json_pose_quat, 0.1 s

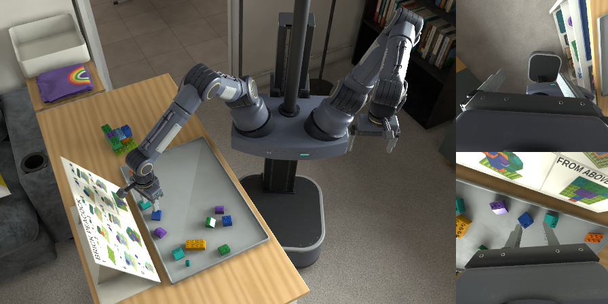R 480 -485 73, -1 0 -100, -60 -80 0, 42. L 387 219 310, 0 0 -100, 0 -100 0, 110. Base. Camera 1352 -136 1348, -66 -6 -75, -7 100 -1
{"right": {"position": [0.480, -0.485, 0.073], "rotation": [0.001, -0.949, 0.316, 0.003], "gripper": 0.042}, "left": {"position": [0.387, 0.219, 0.310], "rotation": [0.000, -1.000, 0.000, 0.001], "gripper": 0.110}, "base": [0.000, 0.000, 0.000]}

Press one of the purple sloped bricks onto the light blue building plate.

{"right": {"position": [0.527, -0.463, 0.062], "rotation": [0.001, -0.954, 0.299, -0.001]}, "left": {"position": [0.387, 0.219, 0.309]}, "base": [0.000, 0.000, 0.001]}
